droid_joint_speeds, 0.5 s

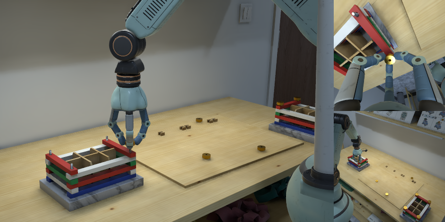R joints -30 36 100 -4 40 -171, 437 261 124, -1 0 -100, -91 -41 1, 22, tips 0 -18 146, 18 10 146, -15 8 145. Torso joints 308. Base. Camera -402 884 514, 71 -64 -28, -66 -75 1

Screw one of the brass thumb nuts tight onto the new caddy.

[0.00, 0.03, 0.00, 0.00, -0.03, 0.00, 0.95, 0.000, 0.000, 0.000, 0.000, 0.000, 0.000, 0.000, 0.000, 0.000, 0.000, 0.000, 0.000, 0.000]
